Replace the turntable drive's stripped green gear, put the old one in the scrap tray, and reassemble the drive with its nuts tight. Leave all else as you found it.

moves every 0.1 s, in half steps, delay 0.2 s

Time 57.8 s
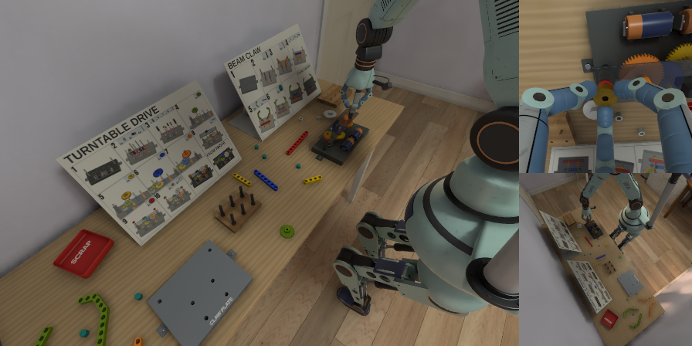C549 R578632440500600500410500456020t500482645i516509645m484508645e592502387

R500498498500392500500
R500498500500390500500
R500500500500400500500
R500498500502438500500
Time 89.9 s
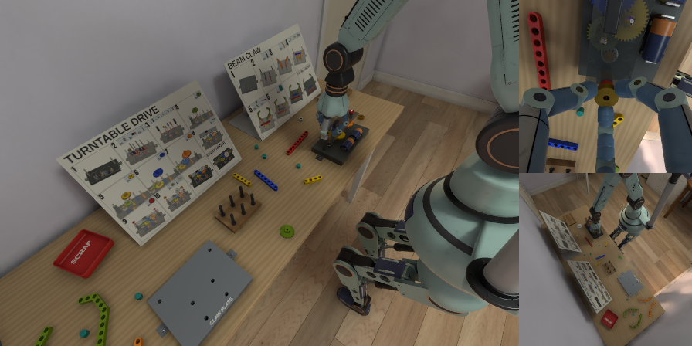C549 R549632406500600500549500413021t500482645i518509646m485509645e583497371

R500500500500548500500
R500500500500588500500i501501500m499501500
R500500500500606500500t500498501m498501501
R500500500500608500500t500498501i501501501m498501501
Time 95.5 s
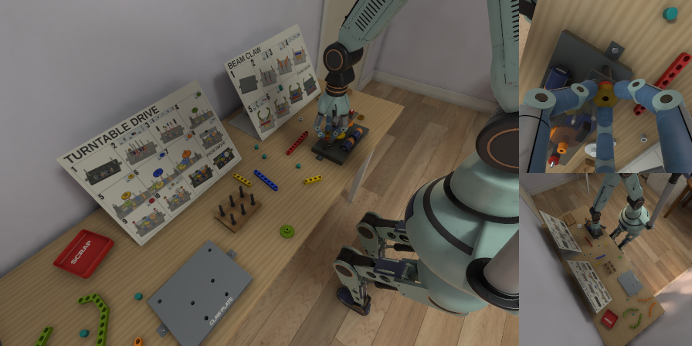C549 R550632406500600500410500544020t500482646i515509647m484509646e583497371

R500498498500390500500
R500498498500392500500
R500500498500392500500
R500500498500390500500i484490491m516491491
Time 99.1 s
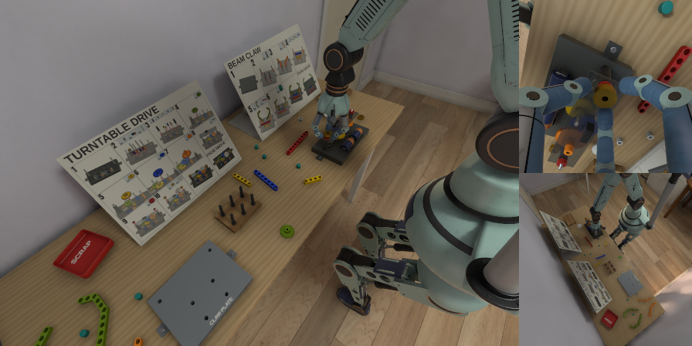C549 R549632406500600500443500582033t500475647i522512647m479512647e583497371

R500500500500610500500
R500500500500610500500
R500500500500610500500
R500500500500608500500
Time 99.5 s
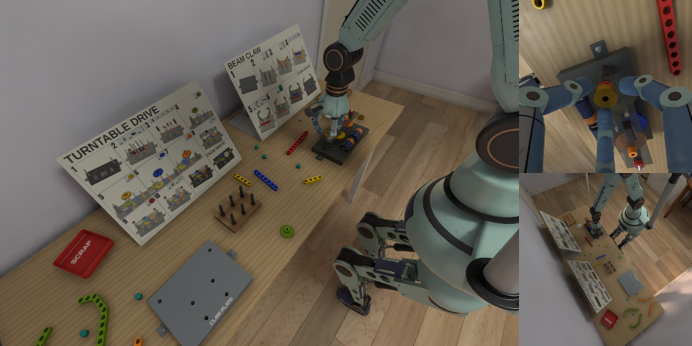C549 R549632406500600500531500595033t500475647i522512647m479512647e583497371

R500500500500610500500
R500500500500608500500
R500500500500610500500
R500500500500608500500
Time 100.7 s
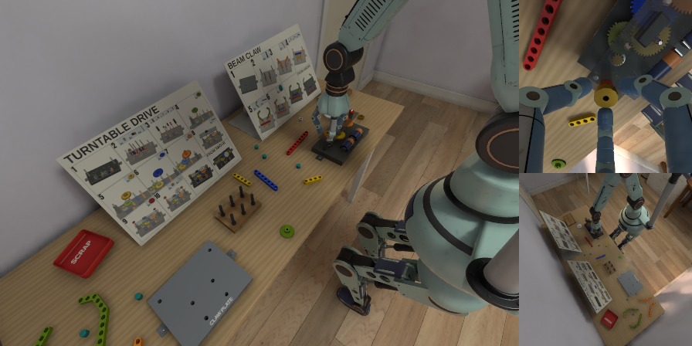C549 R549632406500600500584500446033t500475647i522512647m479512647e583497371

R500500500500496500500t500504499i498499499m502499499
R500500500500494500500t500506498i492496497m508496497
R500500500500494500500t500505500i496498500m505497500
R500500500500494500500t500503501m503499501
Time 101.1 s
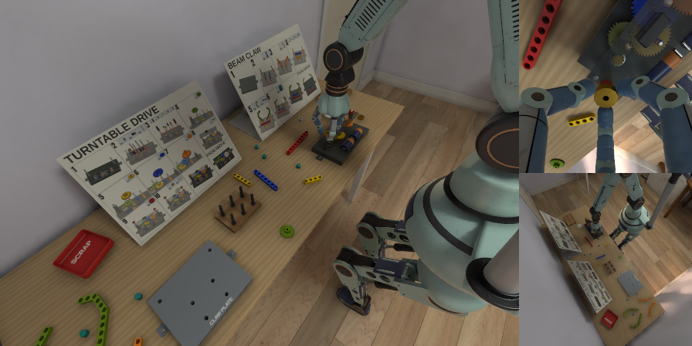C549 R549632406500600500586500449023t500481646i517510645m483510646e583497371

R500500500500488500500t500501500i497499499m503499499
R500500500500452500500t500506496i491495494m509495494
R500500500500414500500t500511494i485491491m515492491
R500500500502396500500i487491492
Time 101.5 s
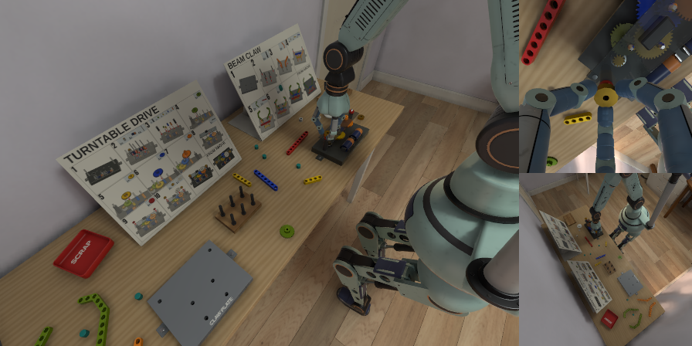C549 R549632406500600500593500464021t500481646i516510646m484509646e583497371

R500498500502394500500
R500498500500394500500t500509495m515494492
R500498500498392500500
R500498500500392500500
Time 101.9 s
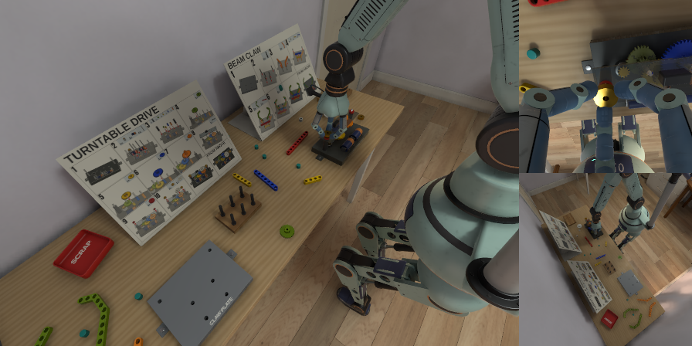C549 R549632406500600500587500550020t500482645i516510645m484508646e583497371

R500496500500392500500
R498496500500392500500
R498496500500392500500
R500496500500392500500
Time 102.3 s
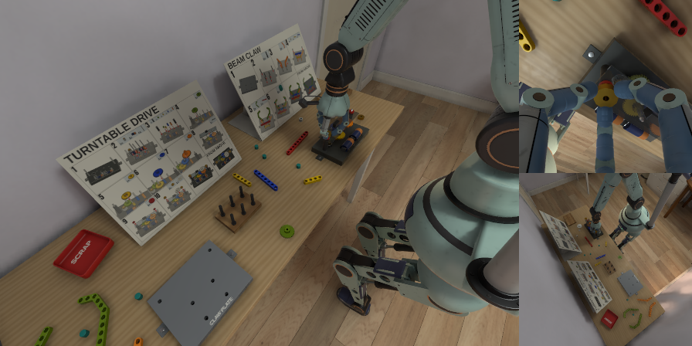C549 R550632406500600500533500594020t500482645i516509645m484508646e583497371

R498496500500390500500
R498496500500392500500
R498496500500392500500
R500496498500392500500
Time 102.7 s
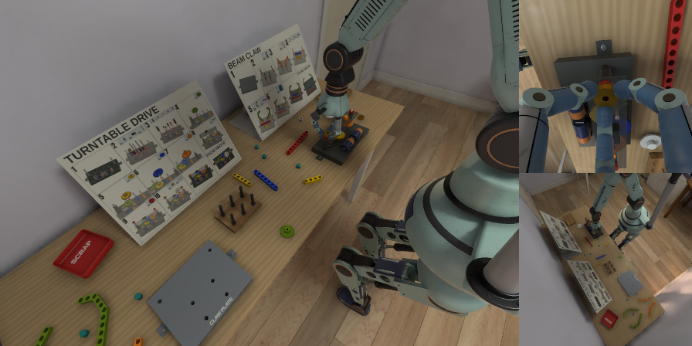C549 R550632406500600500455500589020t500482645i516509645m484508646e583497371

R500496498500392500500
R498496500500394500500
R498494499500394500500i488491493m516495492
R500494498500392500500
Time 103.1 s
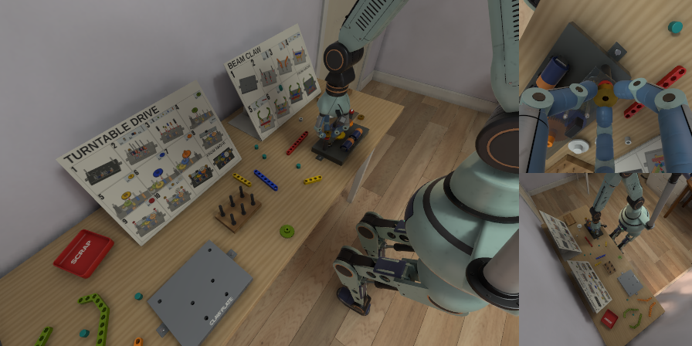C549 R549632406500600500402500519020t500482645i516509645m484508645e583497371

R500496498500392500500
R500494498500394500500
R500494500500392500500
R500496500500392500500
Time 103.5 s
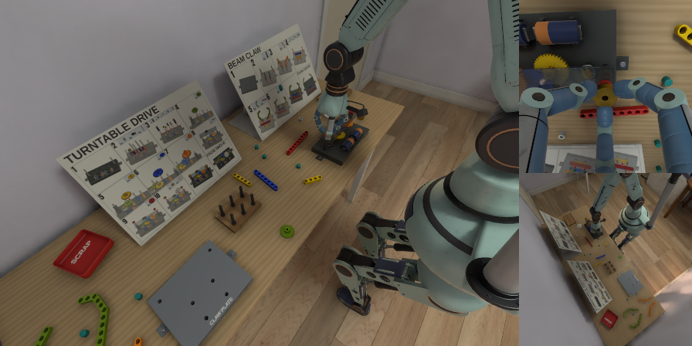C549 R549631406500600500413500451020t500482645i517508645m485509645e583497371

R500500500500400500500i486493493m513494493
R500500500500438500500
hold
hold
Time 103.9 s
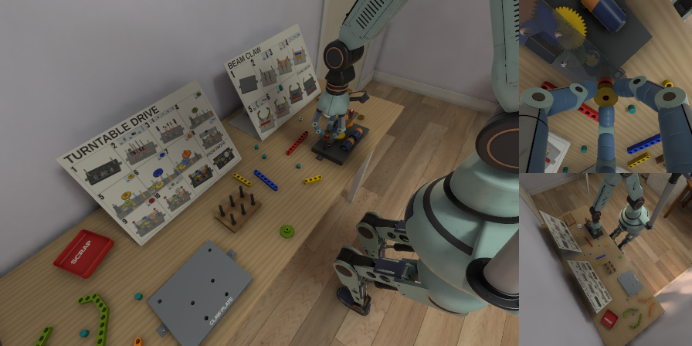C549 R549631406500600500462500407020t500482645i517508645m486509645e583497371

hold
R500494500i485494493m512493494
R498488499
R476480494500506500500
R450476488500512500500
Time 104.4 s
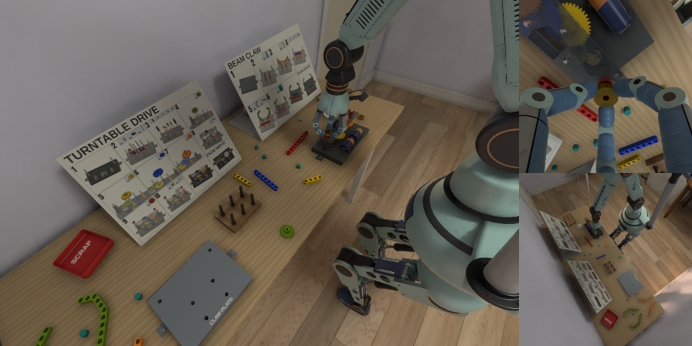C549 R549630406500600500463500407020t500482645i517509645m486509645e584496370

R423482480500518500500
R405492476500522500500
R397500474500522500500
R397508474500522500500
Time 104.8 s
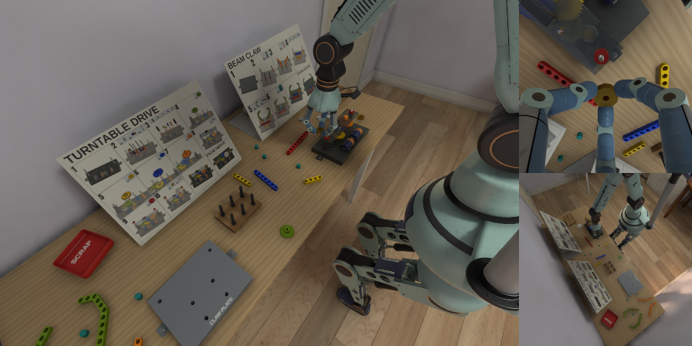C549 R537626403500600500454500411020t500482645i517509645m485509645e579498368

R406530478500524500500
R421552480500522502500
R450570488499520502500
R476574494499518502500
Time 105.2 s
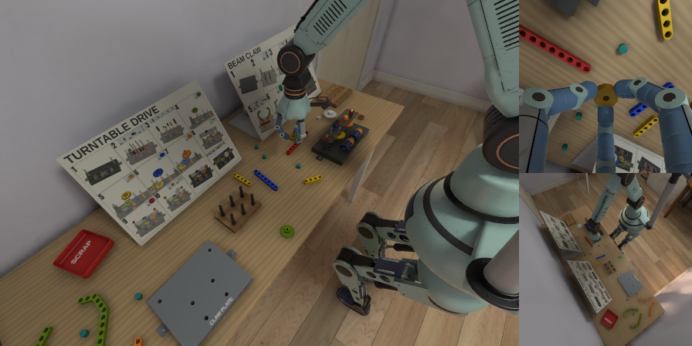C549 R516630398501600501439501421020t500482645i517509645m485509645e566506370

R492568500500516502500
R498558500500512502500
R500546500500506502500
R502538501
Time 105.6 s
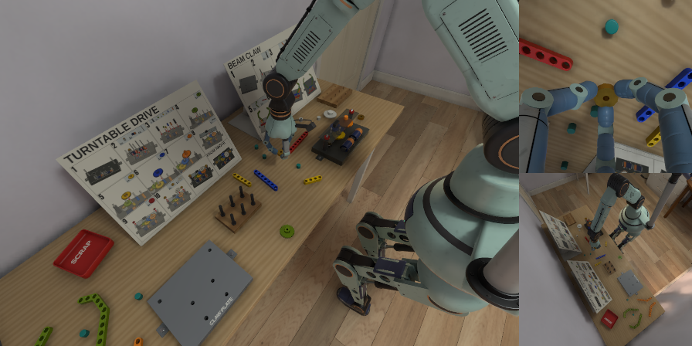C549 R510645396501600500430501429020t500482645i517509645m485509645e558515373

R502526501t500509496m513493492
R500516500
hold
hold
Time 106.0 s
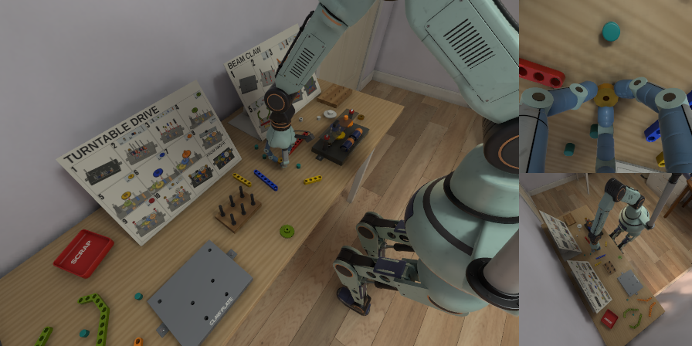C549 R510653396500600500429500430020t500482645i517509645m485509645e555519375

hold
R500500500500502500500t500505498i493496496m506496497
R500500500500504500500t500499500i499500500m501500500
R500500500500502500500t500498500i502501500m498501500
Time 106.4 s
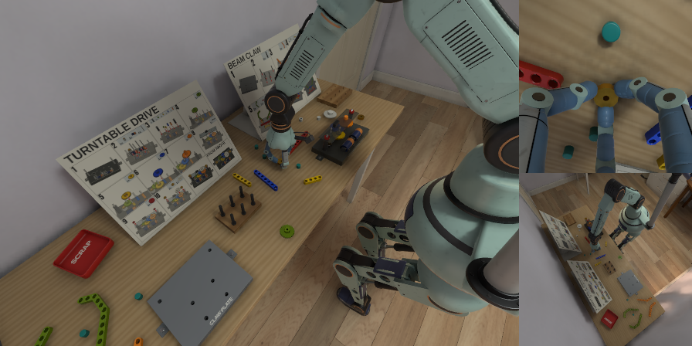C549 R510653396500600500428500430020t500482645i517509645m485509645e555519375

R500500500500498500500t500497500i502501500m498501500
hold
R500500500500502500500
R500496500500502500500
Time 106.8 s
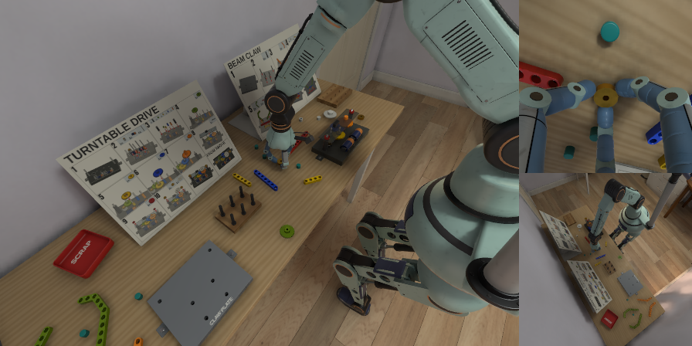C549 R510653396500600500428500430025t500479645i519510646m483510645e555519375

R502488500500498500500t500499501i502501501m498502501
R502478500t500498501i502502501m497502501
R500466500t500497501m496502501
R500442500500508500500
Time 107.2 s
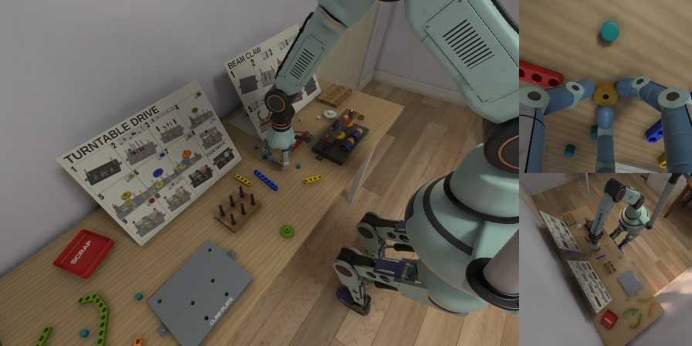C549 R511651396500600500428500430028t500478646i520511646m482510646e556517374

R502418501500516500500i501501500
R516404504500520500500
R535406508500522498500
R563430515500522498500
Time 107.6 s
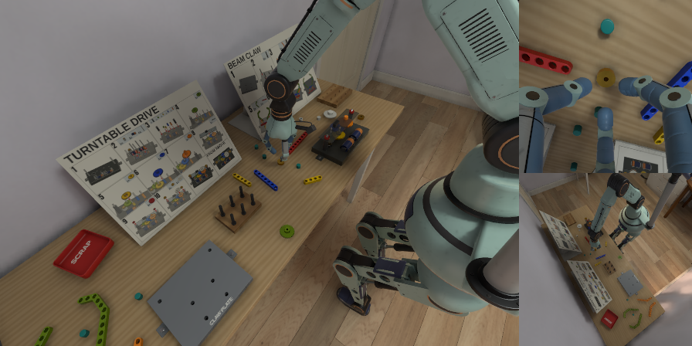C549 R512634397499600501422500438033t500475646i521512646m479512646e565507370

R588458522500522500500
R596482524500522500500
R596496524500520498500
R586502522500518498500
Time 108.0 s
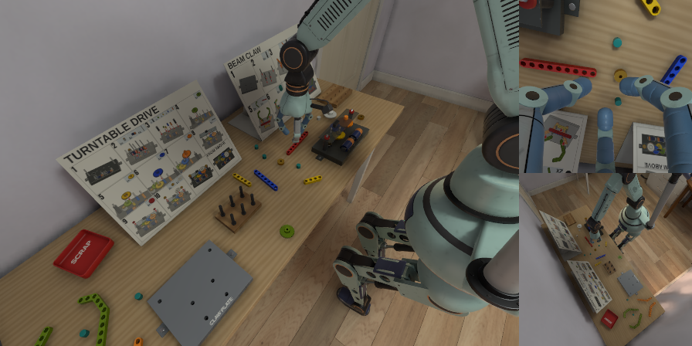C549 R529624401499600501412500452033t500475646i521513646m479512646e578498367

R575504519500516498500
R559508514500512498500
R546512511500510498500
R527514508500506500500
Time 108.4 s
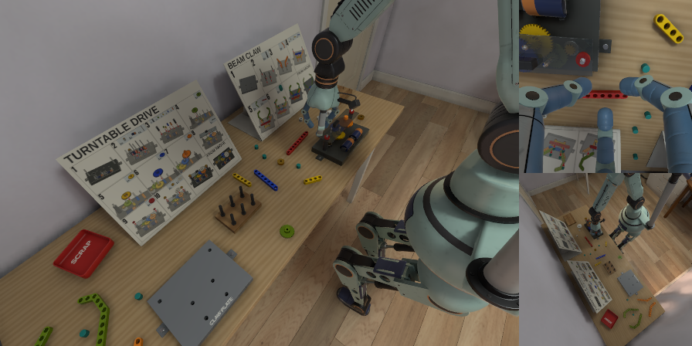C549 R545625405500600500407500463033t500475646i521513646m479512646e585495367

R513514503500504500500
hold
hold
R500500500
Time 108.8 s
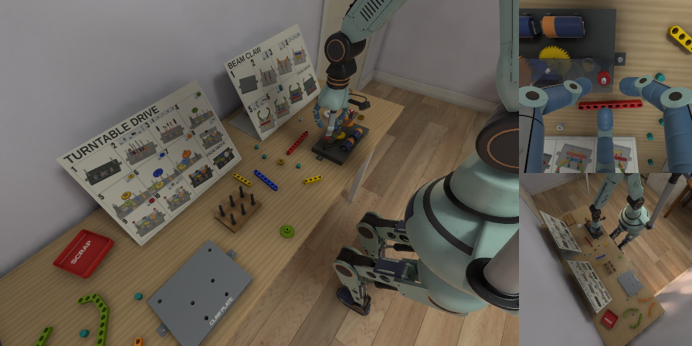C549 R549627406500600500406500466033t500475646i521513646m479512646e586495368

hold
R500502500t500504500i496498500m504498500
R500506500
R500510500t500504500i496498500
R500518500t500504500i496497500m504498500
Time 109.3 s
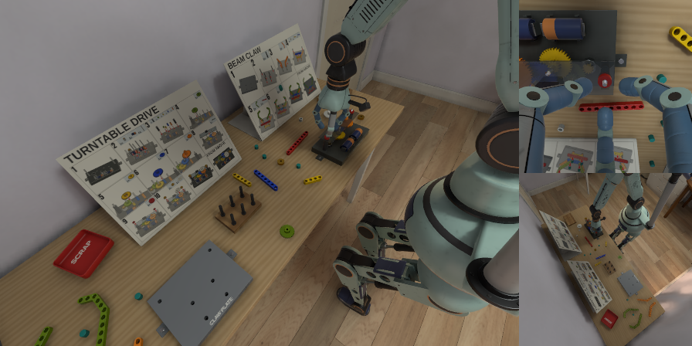C549 R549628406500600500406500466027t500479646i519511646m482510646e585495369

R500524500t500502499i497498499m503499499
R500524500t500506497i492495496m508495496
R500518500t500502499i498499499m502499499
R500512500t500505498i493496497m507496497
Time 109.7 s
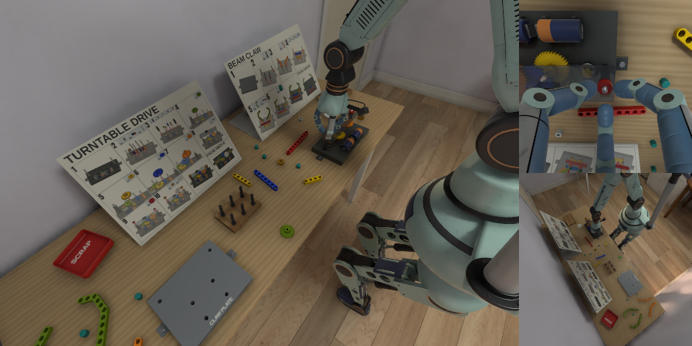C549 R549633406500600500406500466015t500484645i513508644m487507644e583497371

R500508500t500508497i490494495m510494495
Rt500509496i488493493m512493493
Rt500496502i503502502m497502502
Rt500492504i509506505m492505505
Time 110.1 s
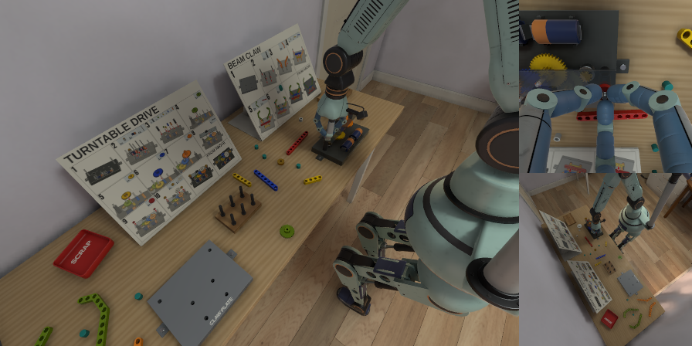C549 R549634406500600500406500466001t500490642i507504642m493504642e582498372

Rt500491505i511506506m490506506
Rt500496502i508505505
Rt500504500i498499501m498501503
Rt500506500i495497500m500500503
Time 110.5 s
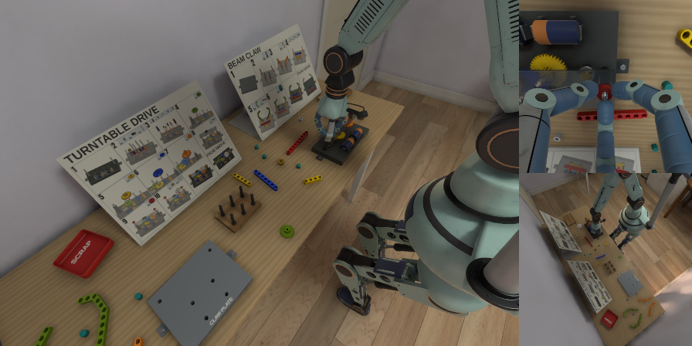C549 R550634406500600500406500466017t500481647i516509647m490506644e582498372

Ri494496499m504498500
Rt500501500i494497500m505497500
Rt500504498i495497497m505497497
Rt500507496i492496495m508495495
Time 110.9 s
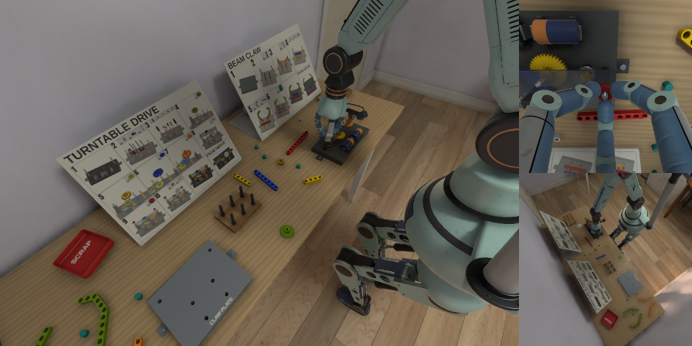C549 R549634406500600500406500466012t500486647i512507648m488507648e582498372

hold
R500500500t500505498i494497497m506496497
Rt500504499i494496497m507496497
R500500500t500505498i493496496m508496496
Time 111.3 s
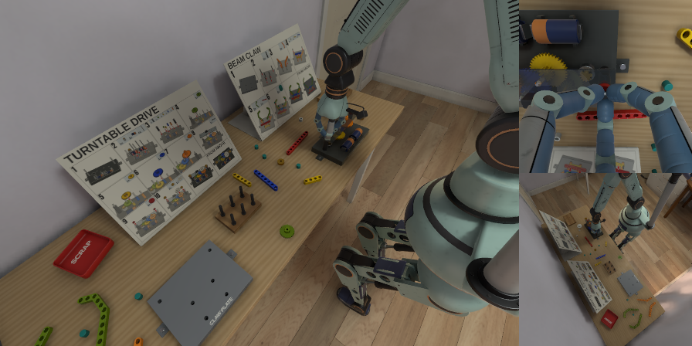C549 R549634406500600500406500466004t500490645i509505645m491505646e582498372

Ri492495495m509495495
R500500500t500506497i490495494m510495494
Rt500507496i489494493m511494493
Rt500508496m512494493
Ri487493492m513493492
R500496500t500509495i486492491m514492491
R500492500
R500486500
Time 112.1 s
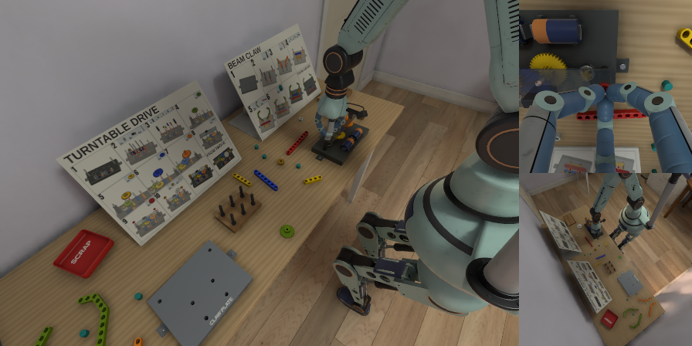C549 R549634406500600500406500466004t500490645i509505646m491505646e582498372

R500484500t500508496i488493493m512494493
R500484500t500506497i490495494m510495494
R500484500
R497482495
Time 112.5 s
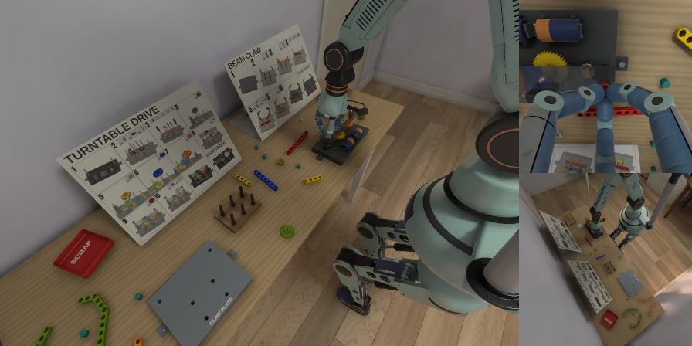C549 R549630406500600500406500466004t500490645i509505646m491504646e584496370

R488478484
R473480467
R458488448
R454514439
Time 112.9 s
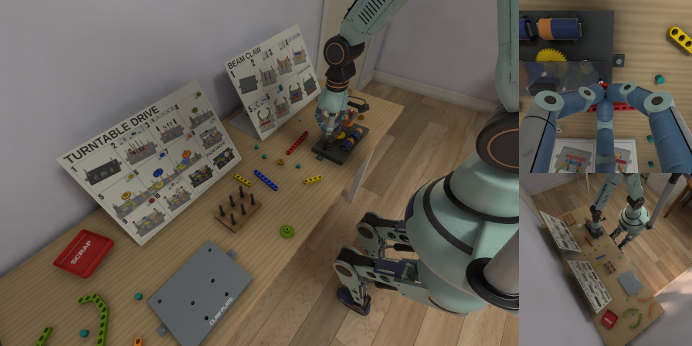C549 R546626402500600500406500466004t500490645i509505646m491504646e585494366

R455546441
R468566461t500507497
R483574480t500508496i488494493m512494493
R494570491t500509495i487493491m514493491
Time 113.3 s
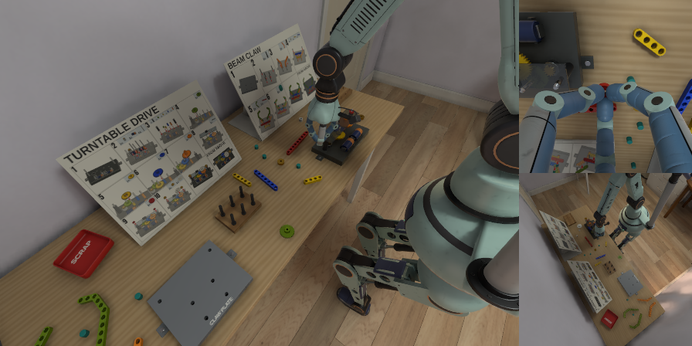C549 R538632391500600500406500466004t500490645i509505646m491504646e577498366

R500558498500500500500t500510494i486492490m515492490
R500548500i486492491
R500542500t500508496i488494493m512494493
R500530500t500506497i490495494m510495494
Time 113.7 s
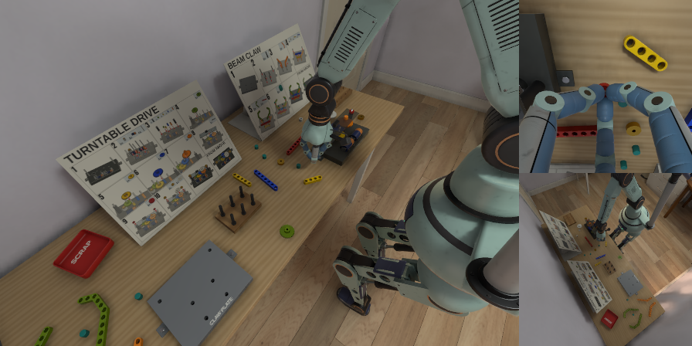C549 R537646390501600500406501466003t500490645i509504646m491504646e568506372

R500520502
R500512502
hold
hold
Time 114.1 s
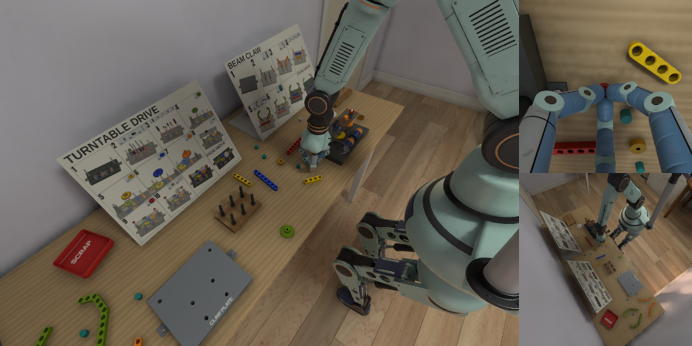C549 R537652390500600500406500466003t500490645i509504646m491504646e565509374

R501500498500504500500
Rt500503498i494497496m506497496
R500500500t500497500i501501499m499501499
R498500500500498500500t500493501i506504501m494504501
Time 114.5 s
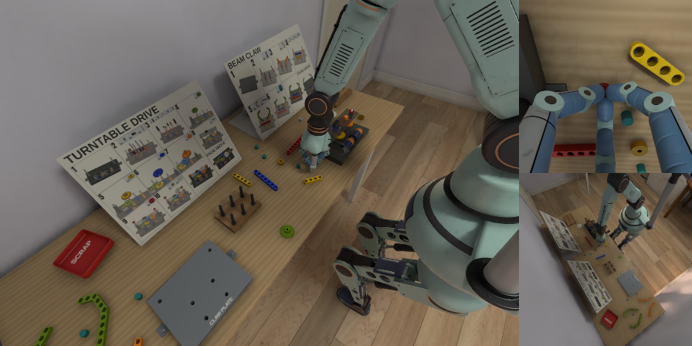C549 R537652390500600500405500467004t500490645i509504646m491504646e565509374

R500500500t500492502i507505502m493505502
R500500500500502500500i506504502m494504502
R500496500500502500500
R500488500500498500500t500498500i501500500
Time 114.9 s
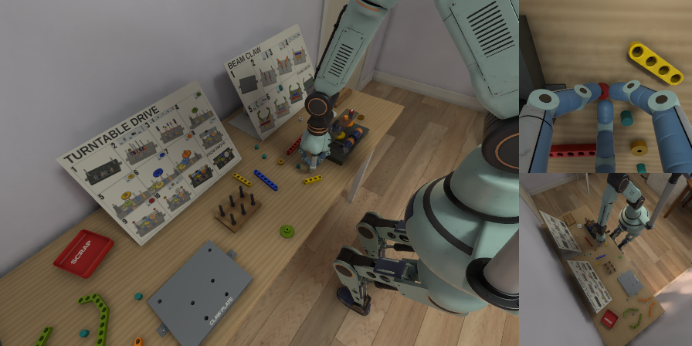C549 R537652390500600500406500467016t500483646i514508646m486508646e565509374

R500478500500496500500t500500499
R500466500t500501500
R500436500t500501500
R503406505
